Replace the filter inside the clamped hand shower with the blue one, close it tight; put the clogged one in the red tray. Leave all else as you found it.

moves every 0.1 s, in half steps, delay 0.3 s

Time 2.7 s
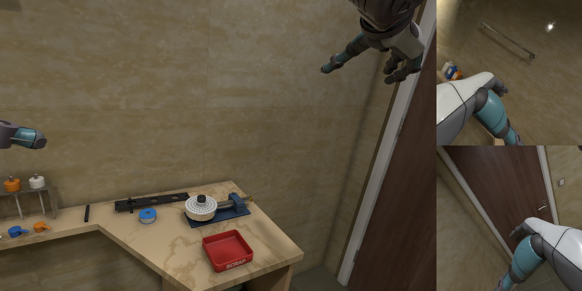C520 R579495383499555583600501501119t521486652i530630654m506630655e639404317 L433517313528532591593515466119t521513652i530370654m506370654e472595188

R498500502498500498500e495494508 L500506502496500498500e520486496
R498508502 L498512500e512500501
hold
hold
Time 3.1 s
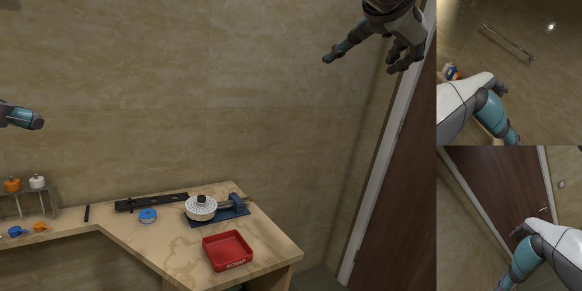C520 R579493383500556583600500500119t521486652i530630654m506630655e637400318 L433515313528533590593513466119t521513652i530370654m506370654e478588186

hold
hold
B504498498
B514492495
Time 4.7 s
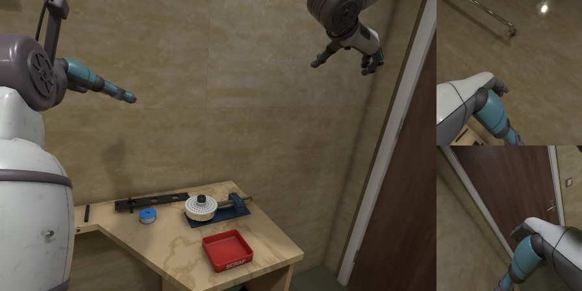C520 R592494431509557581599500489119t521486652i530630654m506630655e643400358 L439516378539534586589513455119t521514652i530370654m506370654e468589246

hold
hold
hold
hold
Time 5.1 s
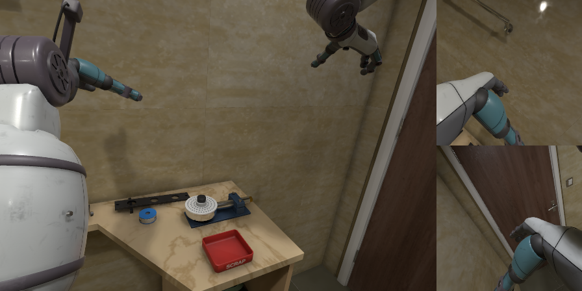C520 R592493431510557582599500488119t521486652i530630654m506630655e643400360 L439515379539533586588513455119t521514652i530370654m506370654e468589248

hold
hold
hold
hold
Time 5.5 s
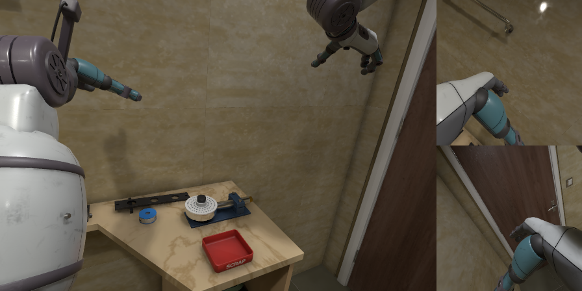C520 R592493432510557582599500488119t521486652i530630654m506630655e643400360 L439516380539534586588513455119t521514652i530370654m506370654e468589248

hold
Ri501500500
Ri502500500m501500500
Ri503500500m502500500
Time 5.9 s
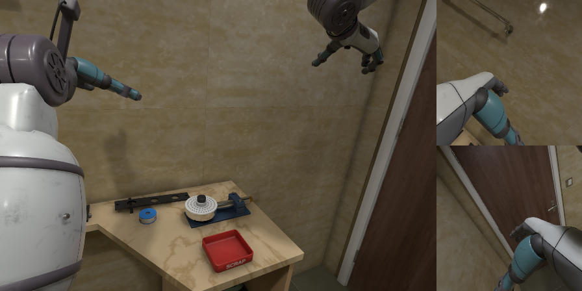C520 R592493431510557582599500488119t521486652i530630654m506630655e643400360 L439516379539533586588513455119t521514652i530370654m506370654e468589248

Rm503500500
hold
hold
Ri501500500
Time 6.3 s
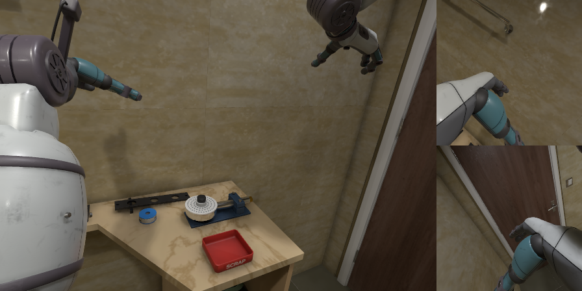C520 R592493432510557582599500488119t521486652i532629654m507630655e643400360 L439516380539533586588513455119t521514652i530370654m506370654e468589248

hold
hold
Li498500500m500510500
Li496500500m500537493
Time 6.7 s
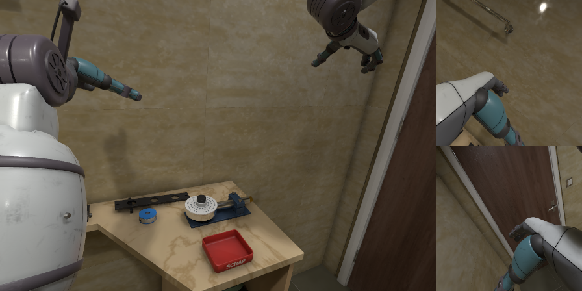C520 R592493431510557582599500488119t521486652i534629654m509630655e643400360 L439516379539533586588513455119t521514652i530370654m506370654e468589248

Li493500499m501565468
Li494500499m502561450
Lm503536448
hold
R500500500
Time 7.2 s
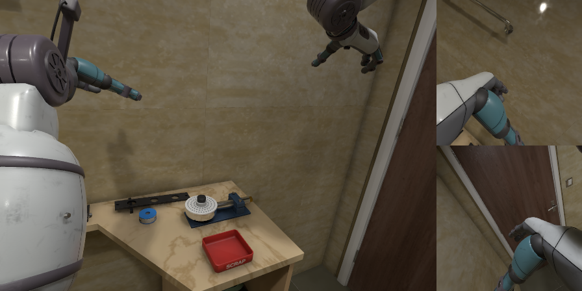C520 R592493431510557582599500488119t521486652i534629654m509630655e643400360 L439516379539533586588513455096t521514652i524371653m505424636e468589248

Lm500501496
hold
hold
hold
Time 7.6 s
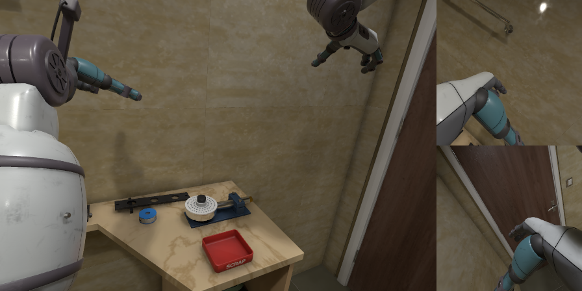C520 R592493431510557582599500488119t521486652i534629654m509630655e643400360 L439516379539533586588513455085t521514652i522371653m508445594e468589248

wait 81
R500502500i500499500 L500502500i499502501
R502508500498502504500t500503501i500494501m500496500 L502514494498504500500t500496501i499511502e470496469
R504518498496504510500t500507501i500490501m500493500 L501528488496510500500t500493501i500514502e441492439
R506530496493506518500t500510501i500489500m500490500 L501548478496518502500t500490501i500515501e434490417
R506540494491506522500t500511501i500489500m500489500 L503568470494526502500t500490501i500511500
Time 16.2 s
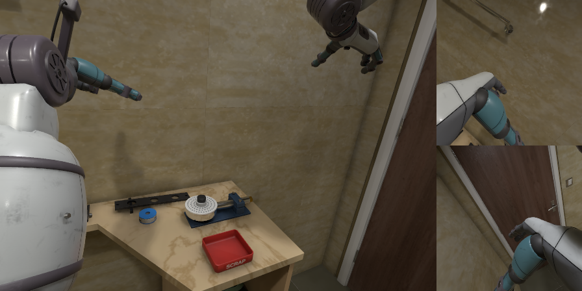C520 R593494431510557581599501488119t521487652i534627654m509630655e644401360 L439517379540534585588513454083t521513652i521374654m508446593e466588246

R508548492489508529500t500510500i500490500m500489500 L504584466490532502500t500490500i500510500
R506550490490510533500t500510500i500490500m500489500 L504588464490534502500t500489500i500511500
R502554490488512533500t500511500i500489500m500489500 L504596464490536502500t500489500i500511500
R497554488488512533500t500511500i500489500m500489500 L504598466490536502500t500489500i500511500
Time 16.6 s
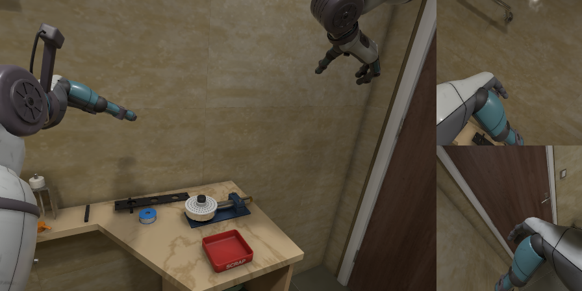C520 R593501430505562578598513483098t522498653i534614655m509618654e649406361 L440528374551538578580512442064t522502653i521390655m508446593e456587232

R491550488488512533500t500511500i500489500m500489500 L502598468488536505500t500489500i500505500e445462437
R489548487490512533500t500510500i500489500m500489500 L503598470488536505500t500490500i500505500
R485546487490512533500t500509500i500495500m500489500 L505592472490532502500t500490500i500504500
R483544485490512533500t500509500i500496500m500495500 L503580476492528502500t500498500i500506500
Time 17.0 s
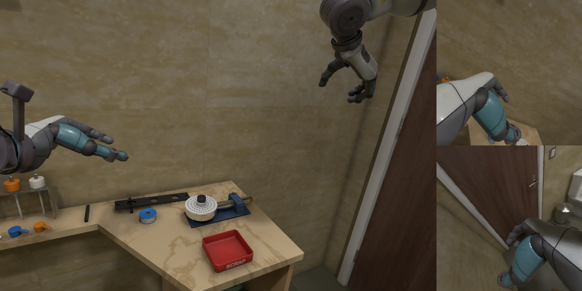C520 R593512428495569573590535473071t522511653i534601655m509604655e661419361 L442549366567545559563508423044t522489653i522403655m508446593e443580213

R479540485490512533500t500502500i500498500m500496500 L503560482494518502500t501483497i503522496m500500497
R477540483490512533500t500503500 L501540488496508500500t499500500i500501500m500499500
R475538483490512533500t500503500i500498500m500497500 L504522494t499499500i499495500m500500501
R473534485490514533500t501515497i499492499m500493498 L502506498500502500500t499504501
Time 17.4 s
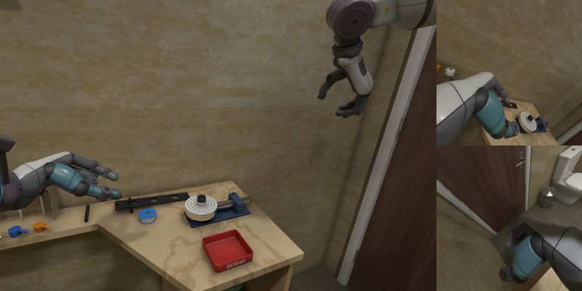C520 R588523424484572568574554460050t522523654i534592655m509593655e672436360 L443568359577550540543504410028t522478653i522413654m508446592e435574205

R471530485490514533500t500501500i500501500m501500500
R467528486490514533500i500502500
R463524486490514533500m500503501
R463522486490514533500
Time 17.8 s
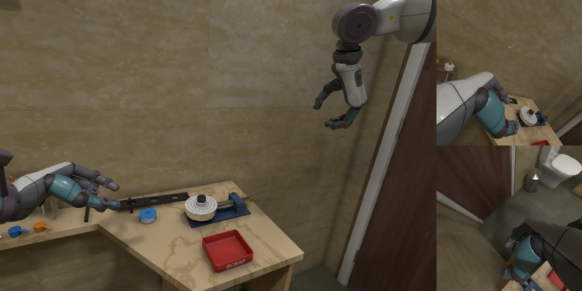C520 R582531420473572564554566449036t522531652i533587654m509588653e679451359 L444571358578550538542503409029t521476653i522408654m508446593e435574204

R463520486490516533500
R461516488487516531500
R461514488487514531500
R461512490489514531500
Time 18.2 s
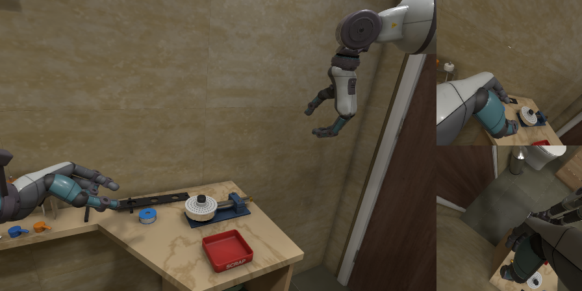C520 R575535417464569563534572439046t521525653i533591654m509591654e681457358 L444571358578550538542503409029t521476653i522408654m508446593e435574204

R459508490489516531500
R459506490487516531500
R459506490488516533500
R458502492488516533500
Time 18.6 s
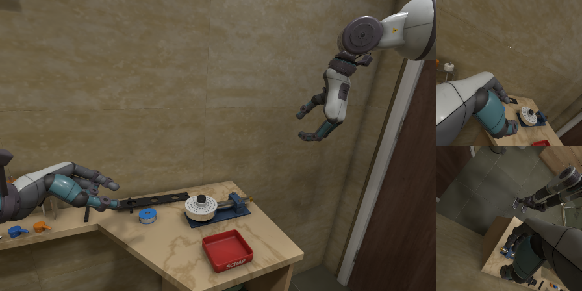C520 R565538415456565562506571430046t521524654i533591654m509591654e683459357 L444571358578550538542503409029t521476653i522408654m508446593e435574204

R460500494487516531500
R460498496487516529500
R460496496487516529500
R460494498487516531500
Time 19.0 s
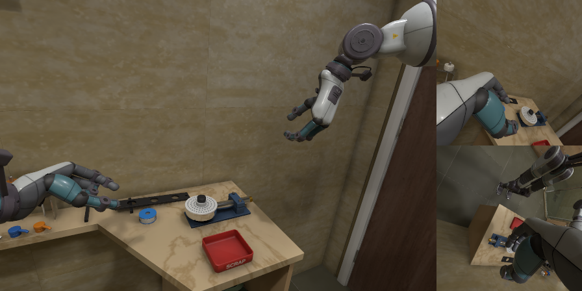C520 R555538413450560562481562424046t521524654i533591654m509591654e683460356 L444571358578550538542503409029t521476653i522408654m508446593e435574204

R462492498485518531500
R462490500485518529500
R462490502485516529500
R462488502485516529500
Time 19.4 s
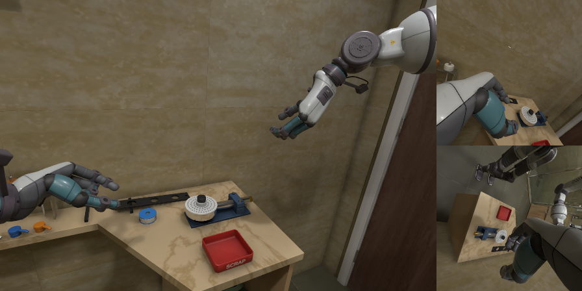C520 R546537412445555563459548422046t521524654i533591654m509591654e683463356 L444571358578550538542503409029t521476653i522408654m508446593e435574204

R464488504485518529500
R464486504483518529500
R466486506483518529500
R468486506483518527500
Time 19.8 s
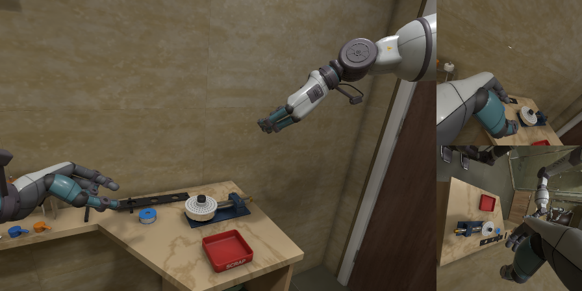C520 R538534413443551564440528425046t521524654i533591654m509591654e683467357 L444571358578550538542503409029t521476653i522408654m508446593e435574204

R468486508483518527500
R468484508483518527500
R470484509483518527500
R470484509483516527500
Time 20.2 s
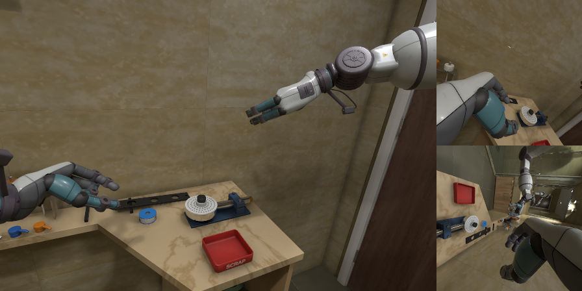C520 R531531414442548566427505432046t521524654i533591654m509591654e682472359 L444571358578550538542503409029t521476653i522408654m508446593e435574204

R470486509481516525500
R471486511481518525500
R473486513481518525500
R477490513481518523500
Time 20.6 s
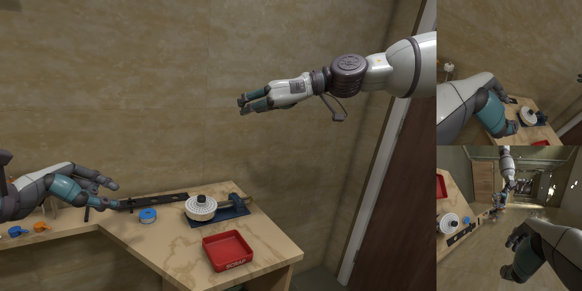C520 R525527416442547567420481443046t521524654i533591654m509591654e681478360 L444571358578550538542503409029t521476653i522408654m508446593e435574204

R479492515481518523500e492558502
R479492515481518525500e492566500
R481496515479518523500e486562503
R479492517479518523500e484558505
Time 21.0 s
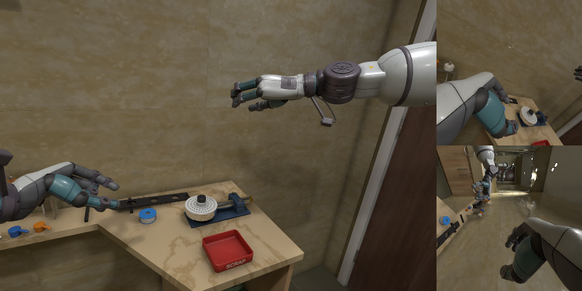C520 R520525419443547568418460459046t521524654i533591654m509591654e679487362 L444571358578550538542503409029t521476653i522408654m508446593e435574204

R479494517477518523500
R481500517477518521500
R483502517477520521500
R483502517477520521500
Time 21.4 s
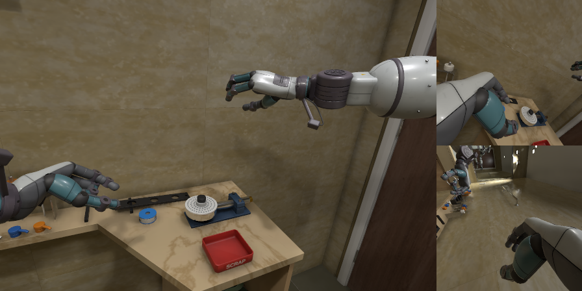C520 R517524423444548567422443476046t521524654i533591654m509591654e677497362 L444571358578550538542503409029t521476653i522408654m508446593e435574204

R483508515477518521500
R483508515477518519500
R485512515475518517500
R485514515475520517500
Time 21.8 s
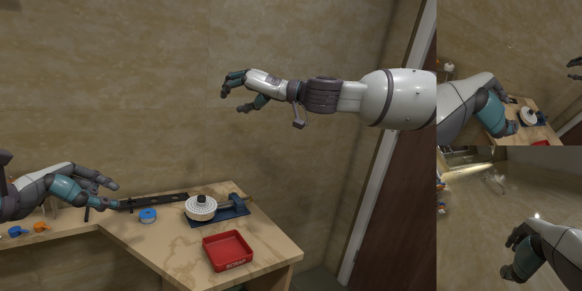C520 R513524426445552566430429498046t521524654i533591654m509591654e673508363 L444571358578550538542503409029t521476653i522408654m508446593e435574204

R483518515475520517500e468552504
R483522513475520517500
R483524513475520515500
R483526511473520513500
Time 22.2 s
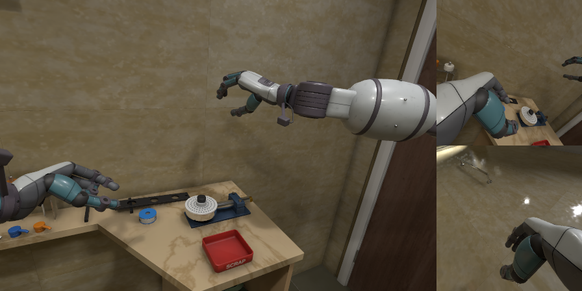C520 R509527429447557563441422522046t521524654i533591654m509591654e667520364 L444571358578550538542503409029t521476653i522408654m508446593e435574204

R482528509473520513500
R482532507473520513500
R482536505473520511500e456548500
R480538503472520509500e454544502
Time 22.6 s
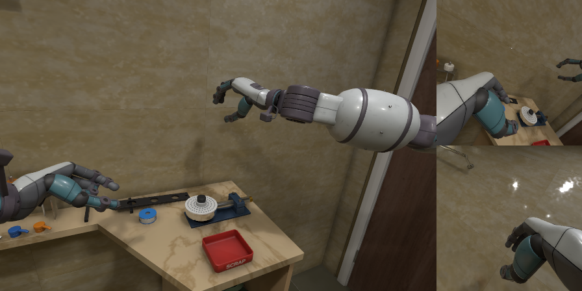C520 R505534432449565557457424549046t521524654i533591654m509591654e657534364 L444571358578550538542503409029t521476653i522408654m508446593e435574204

R480542501470520507500
R480546499470520507500
R480546497472522505500
R480546493472522503500
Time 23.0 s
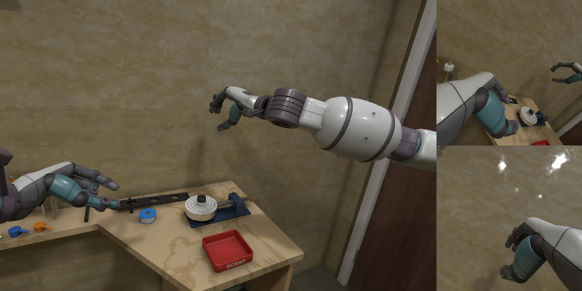C520 R501543433452573549471434570046t521524654i533591654m509591654e647544364 L444571358578550538542503409029t521476653i522408654m508446593e435574204

R486528495482514501500
R496510498
hold
R502500500500500500500
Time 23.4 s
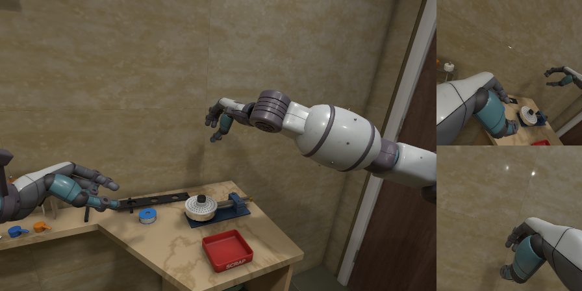C520 R497552431455580541484448584046t521524654i533591654m509591654e636554363 L444571358578550538542503409029t521476653i522408654m508446593e435574204

R500502500498502500500
R492520494490508500500
R483540489478516501500e456528496
R479552485472522499500e440534497
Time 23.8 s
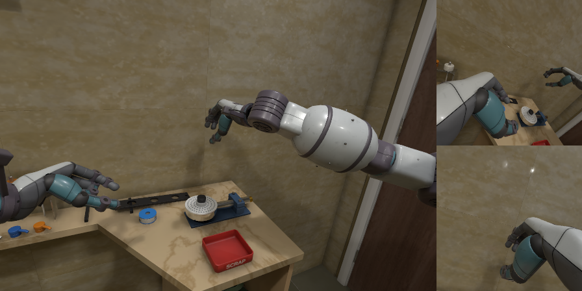C520 R498552431456580541485448584046t521524654i533591654m509591654e635554363 L444571358578550538542503409029t521476653i522408654m508446593e435574204

R479554483472524495500
R481556479472524493500
R483554475474524491500
R485552471473524489500 L500500500
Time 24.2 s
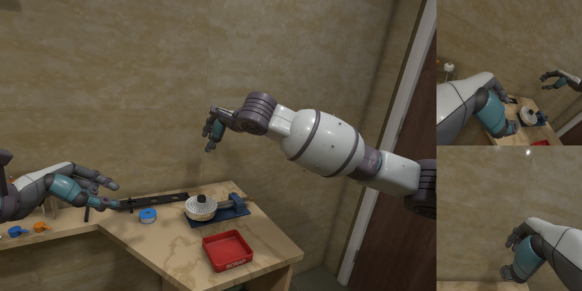C520 R495561429460586533496462593046t521524654i533591654m509591654e628559362 L444571358578550538542503409029t521476653i522408654m508446593e435574204

R486550469475524487500e432524495
R488546469475524485500e432518497
R488544467477524483500e430518493
R490540466479524481500e428514494
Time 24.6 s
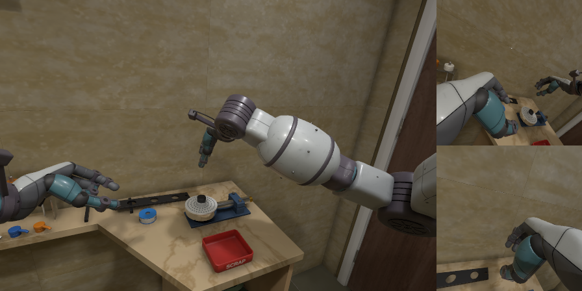C520 R492574421472594519513484598046t521524654i533591654m509591654e609568359 L444571358578550538542503409029t521476653i522408654m508446593e435574204

R494536464481524479500
R496526464483522479500
R495518470487518481500e422530462
R487504481493510486500e402556413
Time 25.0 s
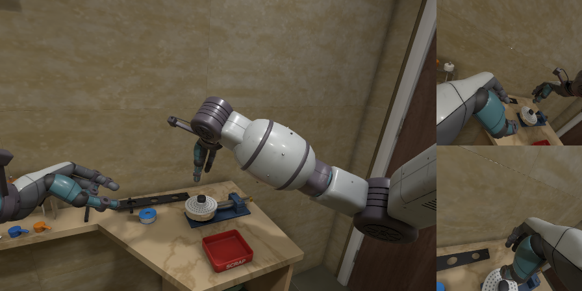C520 R490584413487599508529497596046t521524654i533591654m509591654e595571357 L444571358578550538542503409029t521476653i522408654m508446593e435574204

R489502485496506490500e390568373
R503506488498506490500e395558367
R512510491498504492500e438534411
R510508498
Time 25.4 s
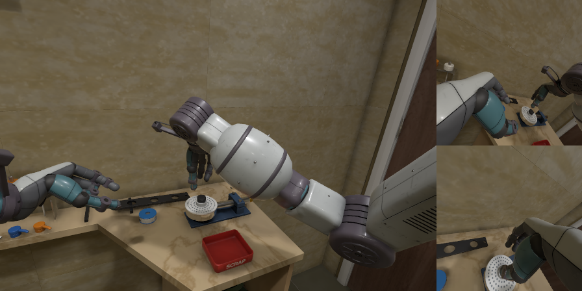C520 R489585408497600501538501593046t521524654i533591654m509591654e575581341 L444571358578550538542503409029t521476653i522408654m508446593e435574204

hold
hold
hold
hold
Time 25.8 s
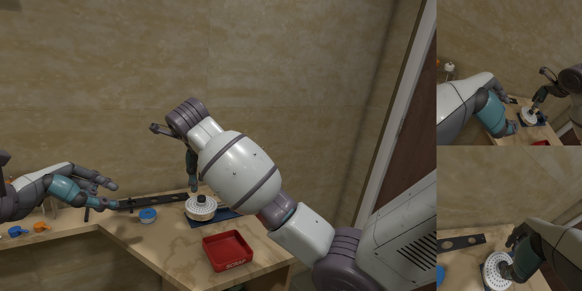C520 R491587407500600499539501592046t521524654i533591654m509591654e567585330 L444571358578550538542504409029t521476653i522408654m508446593e435574204

R498498498 L498500498
L498500498
hold
hold
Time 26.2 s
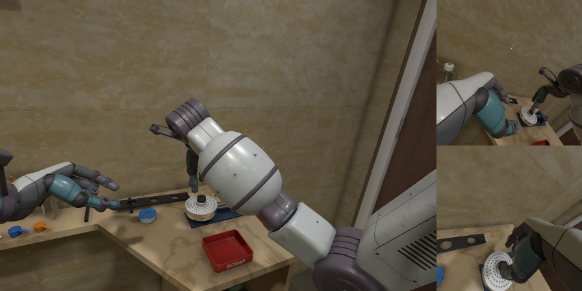C520 R491587407500600500539500592046t521524654i533591654m509591654e568585330 L444571358578550538542503409029t521476653i522408654m508446593e435574204

hold
R502512496
R508526490
R509544488500502500500
R510550490502502500500
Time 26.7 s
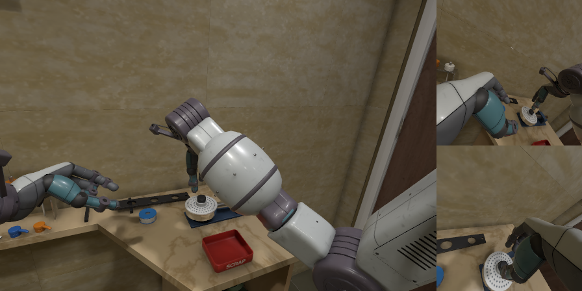C520 R491587407500600500539500592046t521524654i533591654m509591654e567585330 L444571357578550538542503409029t521476653i522408654m508446593e435574204

R506548492
R502536496
R500526500
R500518500
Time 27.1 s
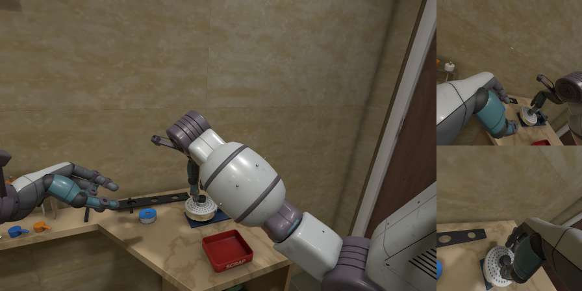C520 R493596405500600500540500592046t521524654i533591654m509591654e572588324 L444571357578550538542503409029t521476653i522408654m508446593e435574204

R500510500
Rt500501500
R500510500
hold
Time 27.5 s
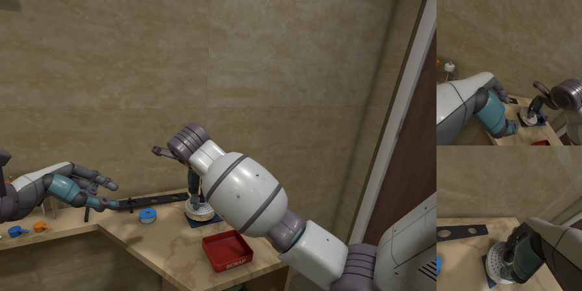C520 R493600404500600500540500592046t521524653i533591654m509591654e572589322 L444571357578550538542504409029t521476653i522408654m508446593e435574204

R500508500t500503500i500499500m500498500
R500502500t500506500i500495500m500495500
R500494498t500509500i500492500m500492500
R498486498t500512500i500489500m500490500
R498480498t500511500i500489500m500489500
